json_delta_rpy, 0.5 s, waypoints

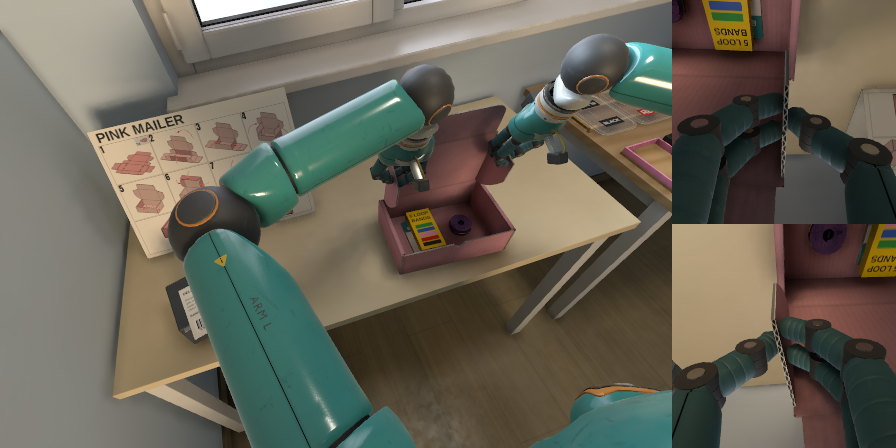R 601 -121 192, 35 3 -94, -8 100 0, 0, tips 0 -10 145, 12 4 146, -12 8 147. L 593 104 195, 35 1 -94, -4 100 0, 0, tips 0 9 145, 12 -7 146, -12 -7 146. Base. Camera 140 255 657, 62 -4 -78, -16 -98 -8

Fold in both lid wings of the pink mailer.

{"right": {"position": {"x": -43.4, "y": 6.9, "z": -45.5}, "rotation": {"roll": 10.9, "pitch": -24.6, "yaw": -16.4}, "thumb": {"thumb_x": 0.0, "thumb_y": 9.4, "thumb_z": -4.0}, "index": {"index_x": 0.0, "index_y": -4.9, "index_z": -2.4}, "middle": {"middle_x": 0.0, "middle_y": -7.1, "middle_z": -3.0}}, "left": {"position": {"x": -43.6, "y": -12.4, "z": -47.0}, "rotation": {"roll": -7.7, "pitch": -25.7, "yaw": 15.3}, "thumb": {"thumb_x": 0.0, "thumb_y": -9.9, "thumb_z": -5.0}, "index": {"index_x": 0.0, "index_y": 5.0, "index_z": -2.3}, "middle": {"middle_x": 0.0, "middle_y": 6.8, "middle_z": -2.9}}}
